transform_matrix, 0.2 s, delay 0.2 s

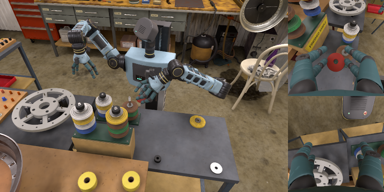R 329 -315 985, 0 0 -100, 0 100 0, 112, tips 19 -66 131, 19 66 131, -19 66 131, -19 -66 131. L 438 57 996, 34 -68 -65, -90 -44 0, 41, tips 19 28 131, 19 -29 131, -19 -30 131, -19 30 131. Base. Camera 1088 273 1610, -71 -21 -67, -29 96 1
right matrix: -1.000 0.000 -0.002 0.329 0.000 1.000 -0.001 -0.315 0.002 -0.001 -1.000 0.985; gripper: 0.112; thumb: 0.019 -0.066 0.131; index: 0.019 0.066 0.131; middle: -0.019 0.066 0.131; ring: -0.019 -0.066 0.131
left matrix: 0.285 -0.897 0.339 0.438 -0.582 -0.443 -0.682 0.057 0.762 -0.003 -0.648 0.996; gripper: 0.041; thumb: 0.019 0.028 0.131; index: 0.019 -0.029 0.131; middle: -0.019 -0.030 0.131; ring: -0.019 0.030 0.131
base: 0.000 0.000 0.000

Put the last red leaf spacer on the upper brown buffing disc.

right matrix: -1.000 0.000 -0.002 0.329 0.000 1.000 0.001 -0.315 0.002 0.001 -1.000 0.985
left matrix: 0.249 -0.922 0.296 0.425 -0.589 -0.387 -0.710 -0.013 0.769 0.002 -0.639 0.994; thumb: 0.019 0.029 0.131; middle: -0.019 -0.022 0.130; ring: -0.019 0.022 0.129
